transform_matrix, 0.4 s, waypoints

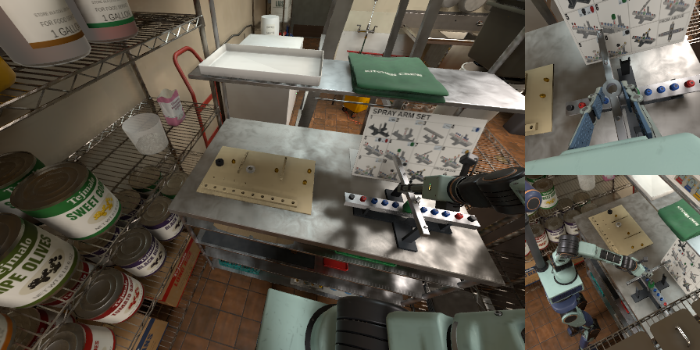R 483 -226 175, 62 3 -79, 4 -100 0, 39. Base. Camera -4 153 678, 65 16 -75, 24 -97 0
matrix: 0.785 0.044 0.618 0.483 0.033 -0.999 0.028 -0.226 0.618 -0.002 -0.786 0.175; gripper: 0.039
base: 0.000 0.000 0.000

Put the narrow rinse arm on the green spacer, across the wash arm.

matrix: 0.786 0.009 0.618 0.479 0.006 -1.000 0.007 -0.236 0.618 -0.002 -0.786 0.175; gripper: 0.030
